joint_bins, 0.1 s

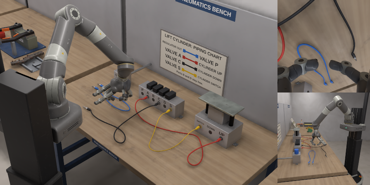R joints -30 57 -42 109 -84 -62 -2, 588 47 97, 8 30 -95, -72 67 16, 23, tips 0 -24 157, 30 122 160, 0 22 160, -30 123 158. Torso joints 876. Base. Camera -958 -1121 1401, 70 46 -54, 55 -84 0

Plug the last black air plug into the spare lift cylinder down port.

122 126 129 132 128 131 117 37 128 128 128 128 128 128 128 128 128 128 128 128 128 128 128 128
